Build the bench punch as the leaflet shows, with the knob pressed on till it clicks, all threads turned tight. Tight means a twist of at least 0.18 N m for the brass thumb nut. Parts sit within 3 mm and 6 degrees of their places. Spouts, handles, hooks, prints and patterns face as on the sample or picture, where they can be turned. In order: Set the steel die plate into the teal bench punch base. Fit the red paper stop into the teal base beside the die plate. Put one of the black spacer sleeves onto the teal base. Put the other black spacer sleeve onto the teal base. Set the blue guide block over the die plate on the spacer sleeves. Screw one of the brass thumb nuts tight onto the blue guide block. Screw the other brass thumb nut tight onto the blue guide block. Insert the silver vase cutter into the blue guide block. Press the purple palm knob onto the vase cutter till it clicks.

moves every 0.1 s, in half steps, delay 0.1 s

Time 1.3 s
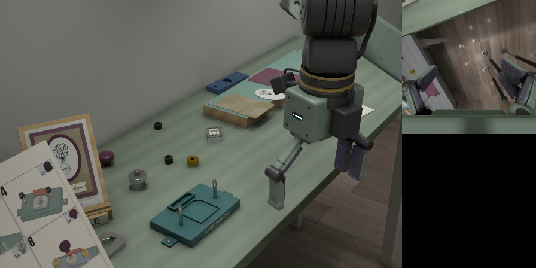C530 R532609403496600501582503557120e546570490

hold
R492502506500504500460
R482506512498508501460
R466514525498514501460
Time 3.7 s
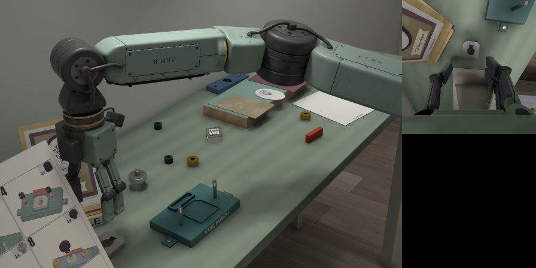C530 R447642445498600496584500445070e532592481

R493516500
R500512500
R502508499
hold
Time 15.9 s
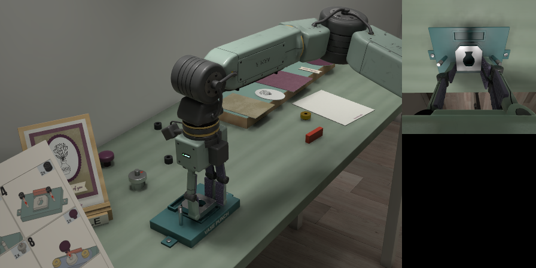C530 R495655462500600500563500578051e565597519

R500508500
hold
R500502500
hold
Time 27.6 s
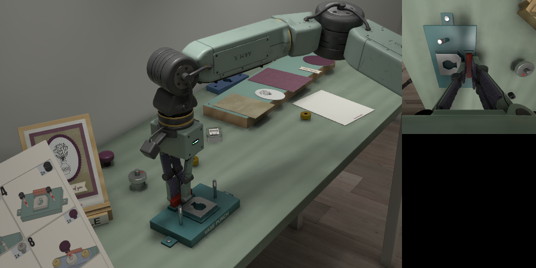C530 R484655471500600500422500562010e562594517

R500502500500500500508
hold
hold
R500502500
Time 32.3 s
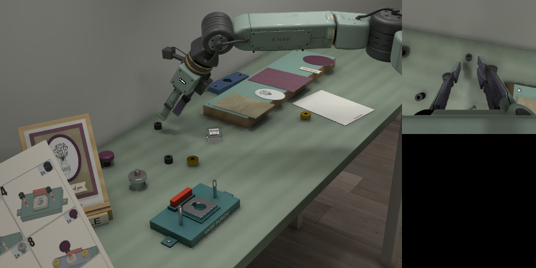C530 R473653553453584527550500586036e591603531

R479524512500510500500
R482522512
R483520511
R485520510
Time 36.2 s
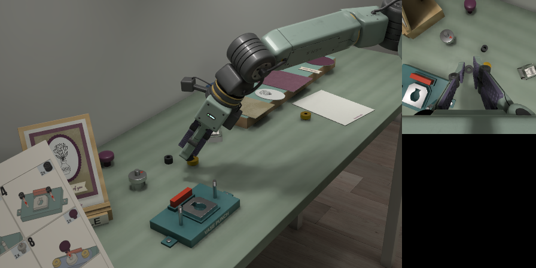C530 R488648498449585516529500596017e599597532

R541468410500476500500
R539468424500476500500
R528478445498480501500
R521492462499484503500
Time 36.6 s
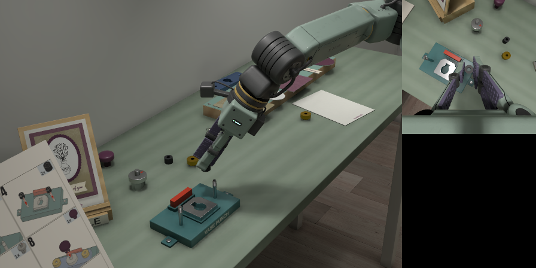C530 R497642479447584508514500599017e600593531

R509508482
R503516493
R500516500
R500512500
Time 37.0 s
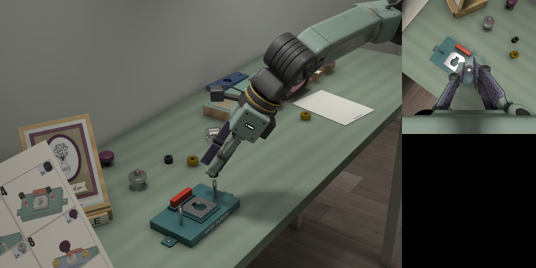C530 R500643474445584504507500600017e601595532

hold
hold
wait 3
R501502502
R502504503
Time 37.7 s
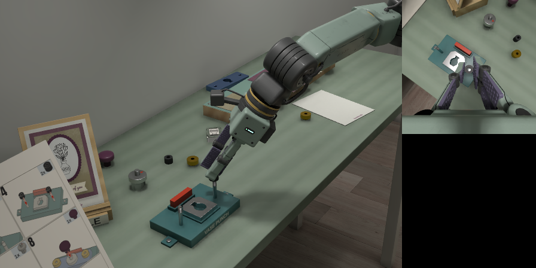C530 R500644474445584504507500600017e601595532

R502506503
R501506502
R500510500
R500512500
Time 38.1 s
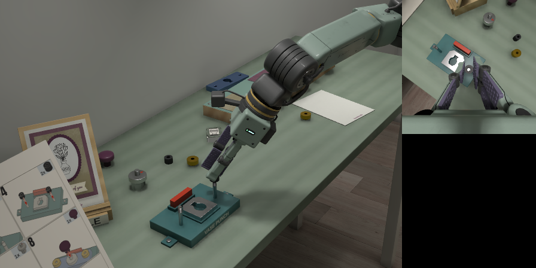C530 R500645475445584504507500600017e602596532

R500514500
R500514500
R500512500
R500508500
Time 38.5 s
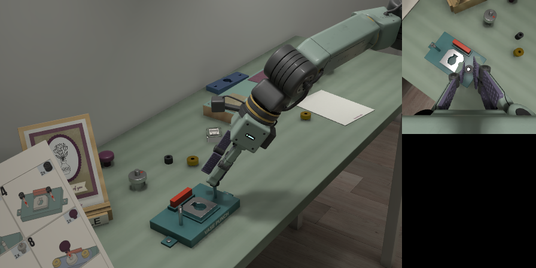C530 R500648475445584504507500600017e602597532

hold
R500502500
hold
hold
R500504500
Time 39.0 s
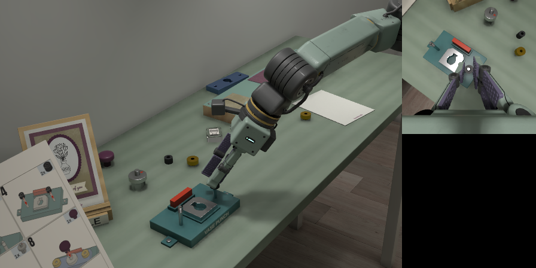C530 R500649475445584504507500600017e602598532

R500508500
R500512500
R500512500
R500516500
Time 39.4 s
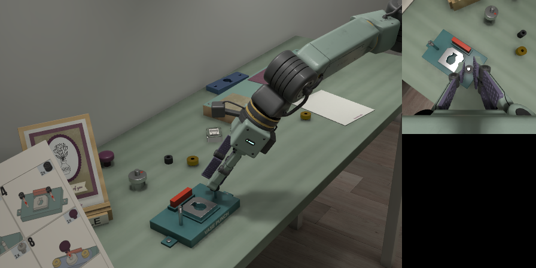C530 R500650475445584504507500600017e602599532

R500518500
R500518500
R500516500
R500512500
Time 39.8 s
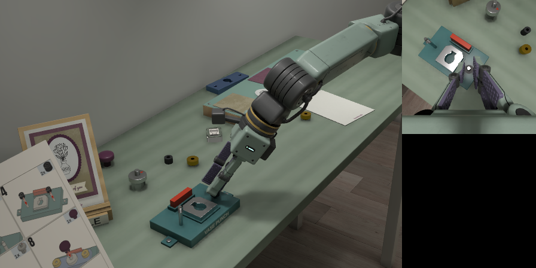C530 R500654475445584504507500600017e601601532

R500508500
hold
hold
R500504500499500498510
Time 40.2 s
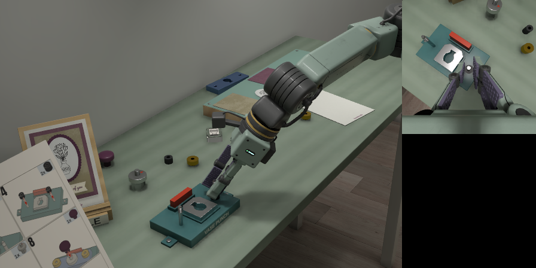C530 R500655475445584504507500600017e601601532

R500504500499500498507
hold
R501504502500500500500
hold
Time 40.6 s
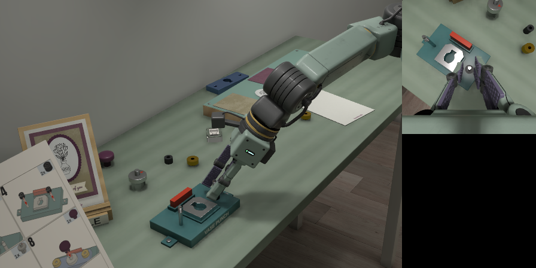C530 R500655474446584504507500600024e601601532

hold
R501496502
R501488502
R498470501
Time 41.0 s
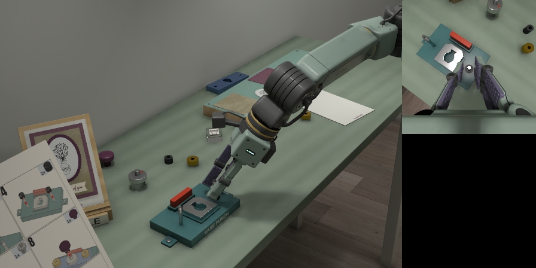C530 R500654475446584504507500600025e601600532

R498456501
R499446503
R497444507
R490460521499504498500
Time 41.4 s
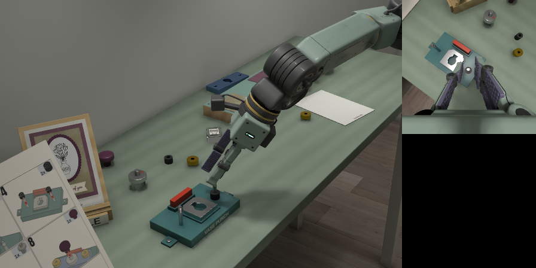C530 R500645475446584504507500600024e602597532

R481482537501506497511
R472506559499510496500
R465520578499512496500
R463522596501512497500
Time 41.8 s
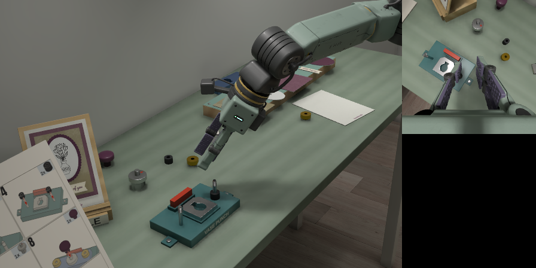C530 R495643487448585507513500599036e602595532

R467516603501512497500
R475510600499512498500
R480506593499512498500
R483508569
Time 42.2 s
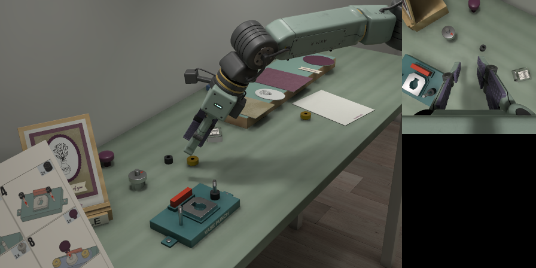C530 R489646507451586510521501598035e604598532

R484508549502506499500
R488512525
R489512512
R491510501
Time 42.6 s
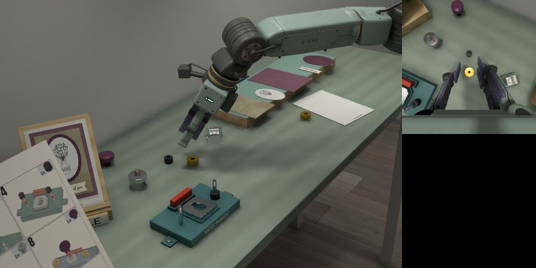C530 R486648514452587512524500597035e602599532

R493506500
hold
hold
hold
R497504502
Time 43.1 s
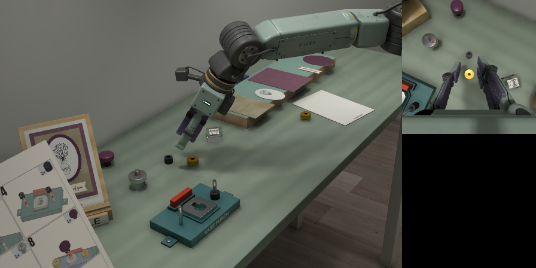C530 R485649514452587512524500597035e602600532

R491512504
R480522506
R471528507
R471532507
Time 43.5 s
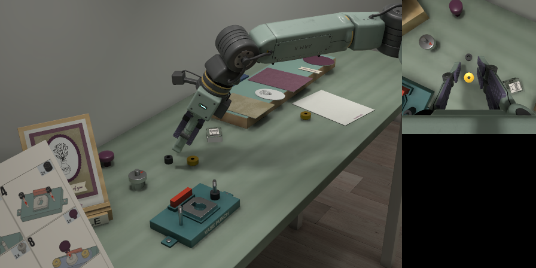C530 R483652515452587512524500597035e600601532

R473532506
R476528507
R477524505
R483518504
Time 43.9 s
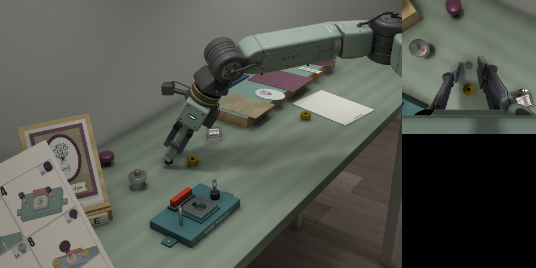C530 R477658516452587512524500597036e595604532

R489512502
hold
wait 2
R500504500500500500476
hold
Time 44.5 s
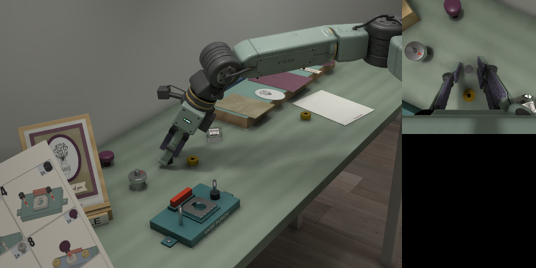C530 R475660517452587512524500597035e592606531

hold
R500504500498500501500
hold
hold
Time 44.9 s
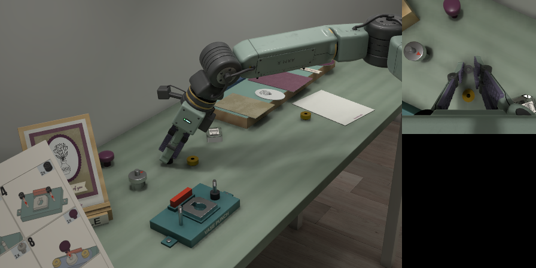C530 R475660517451587512524500597018e593606531

hold
R499504498500500500492
hold
hold
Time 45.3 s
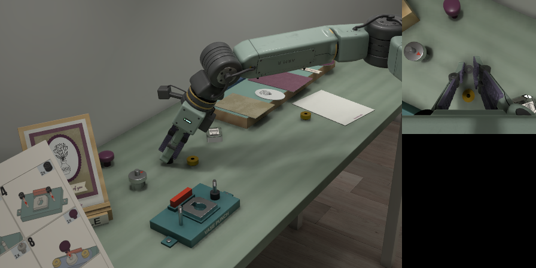C530 R475660517451586513524499597018e592606531

hold
hold
R500498500
R500490500
R501474497
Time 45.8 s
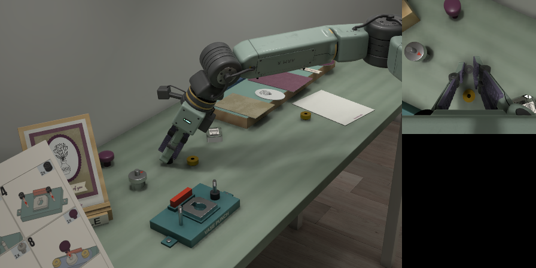C530 R475660517451586512524500597018e592606531

R503460493500498500500
R502456477499494498500
R502460460501490497500
R505468435499482496500
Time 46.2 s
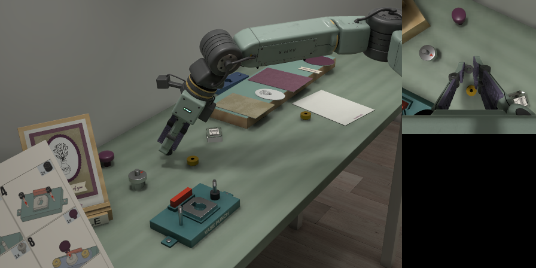C530 R475651512452587510520500598018e592601531

R509478415499476496500
R509488398499472496500
R509492398499470496500
R509494408499468496500
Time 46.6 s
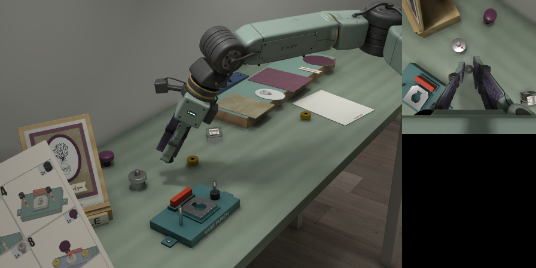C530 R477648493453588502502499600018e588599530

R508496425499468498500
R507496442499466498500
R507494452497464499500
R509490456498466501500
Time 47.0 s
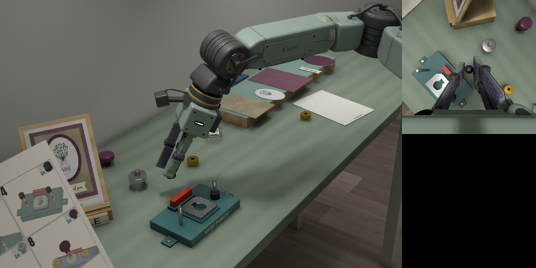C530 R479647481455589492481499598018e586599529

R512486449498466501500
R514478433498464501500
R514472423497464502500
R514476423498470504500
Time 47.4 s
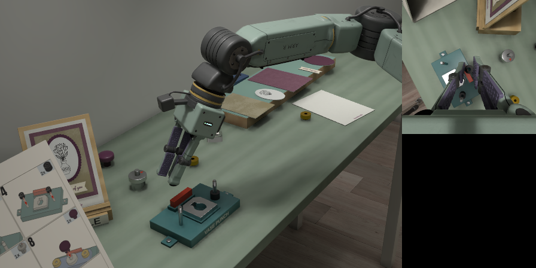C530 R482642467458588478454500589018e583600528

R514480431498474504500
R511494447498482504500
R507506464497486502500
R502516482
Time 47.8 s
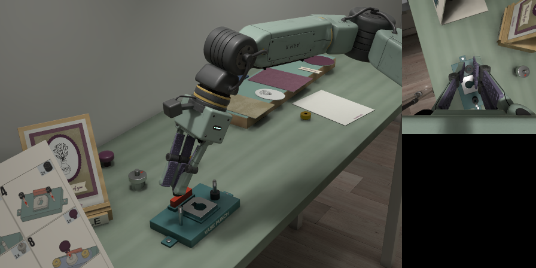C530 R484641456459587471442500581018e580601527

R501518494
R500516500
R501512502
hold
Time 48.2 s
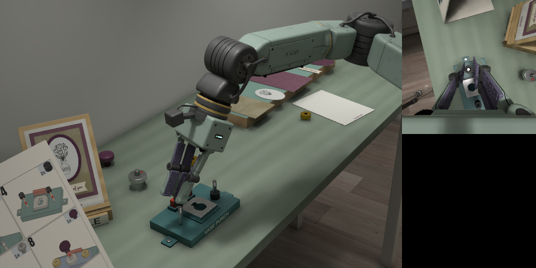C530 R484644455460587470441500581018e580603527

hold
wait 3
R499502498
R501504497
R501506497
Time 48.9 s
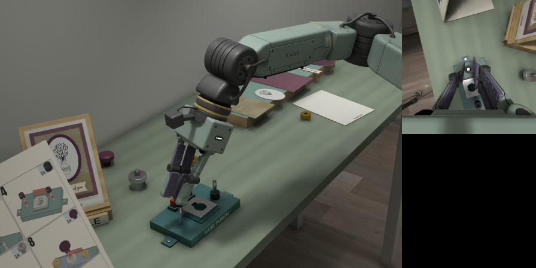C530 R484644455460587470441500581018e580603527

R500506500
R500508500
R500512500
R500514500
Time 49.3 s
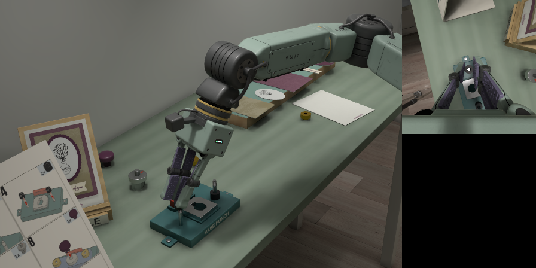C530 R484646455460587470441500581018e580604527

R500516500
R500514500
R500508500
R500504500
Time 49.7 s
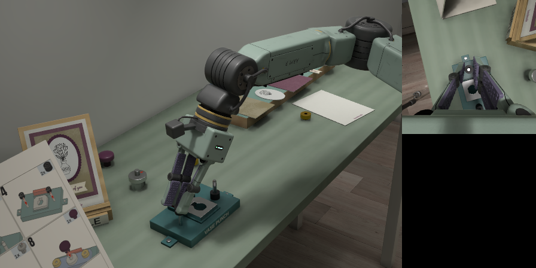C530 R484649455460587470441500581018e580605527

hold
hold
hold
R500504500
R500508500
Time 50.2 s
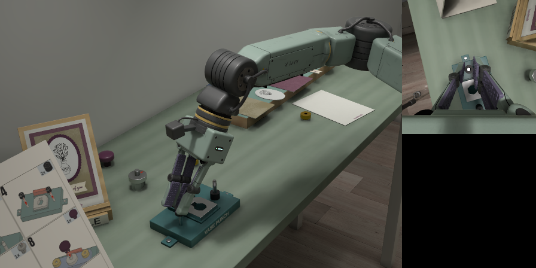C530 R484649455460587470441500581018e580606528

R500510500
R500512500
R500516500
R500518500
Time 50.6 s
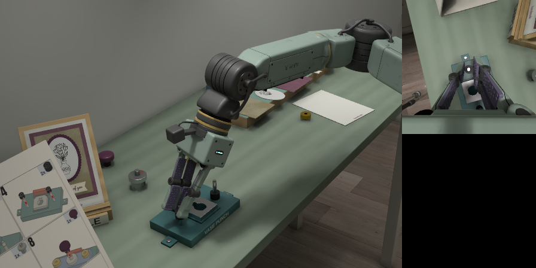C530 R484652455460587470441500581018e580607528

R500518500
R500516500
R500512500
R500508500
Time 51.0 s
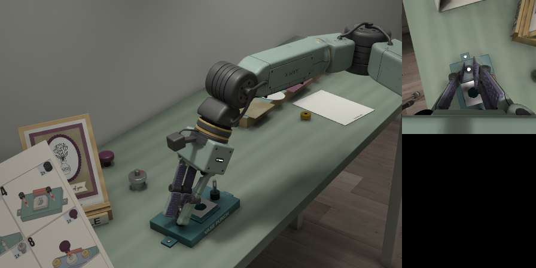C530 R484655455460587470441500581018e580609528

hold
hold
R500502500500500500510
R500502500500500500507
hold
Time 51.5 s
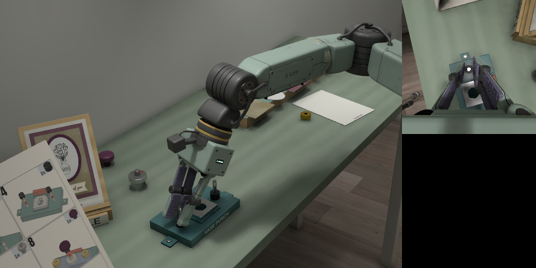C530 R484655455460587470441500581018e580609528

hold
hold
hold
R498494501
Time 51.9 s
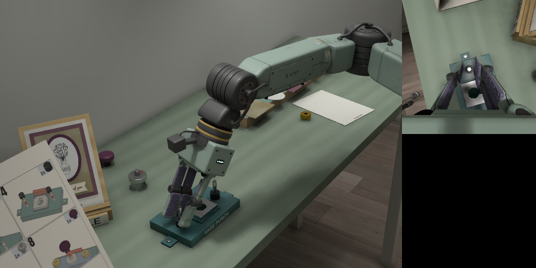C530 R484655454459587471441500581024e580609528

R498480501
R500458500
R500442500
R500436500
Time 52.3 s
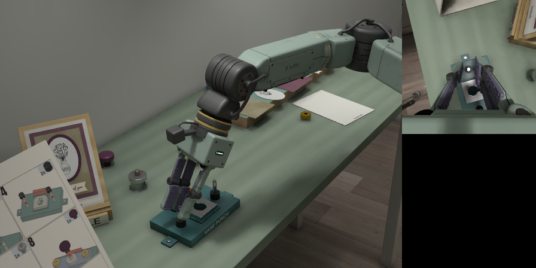C530 R484648455459587471441500581025e580605528

R500436500
R500450500
R500468500
R500486500
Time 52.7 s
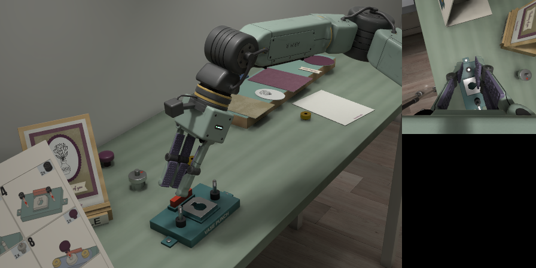C530 R484638455460587471441500581025e580600527

hold
hold
hold
B502498500
B508492499
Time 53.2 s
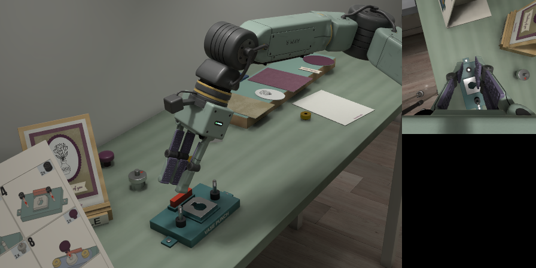C530 R484637455460587471441500581025e580599527

B516484498
B524476497
B531469497
B537464496
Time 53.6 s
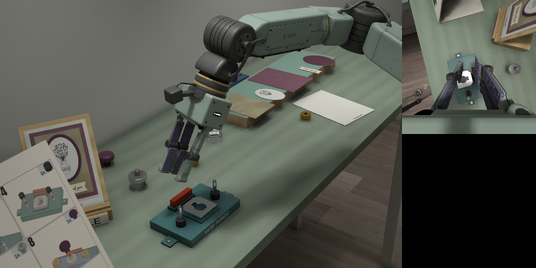C530 R483637468459587471442500581025e579599540

B540461495
B541460495
B539461496
B535464496
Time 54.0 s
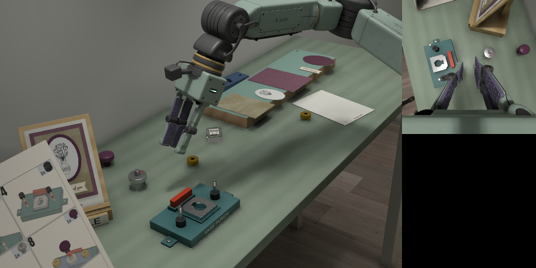C530 R482637494459587471443500582025e579599564

B529470497
B523477497
B515486498
B506494499
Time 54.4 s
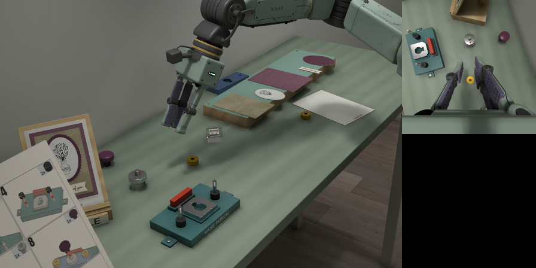C530 R482637510459586471443500582025e580599579

hold
hold
hold
hold
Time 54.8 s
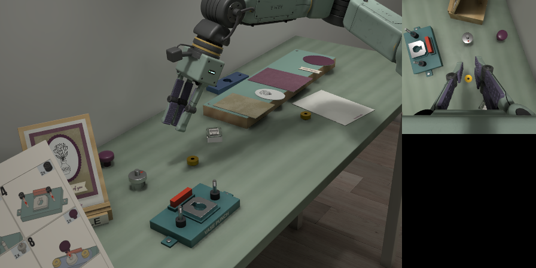C530 R482637510459587472443500582025e580599579

hold
R501500502500504500532
R503500505499508498500
R508500511498514497500
R510502518497520495500
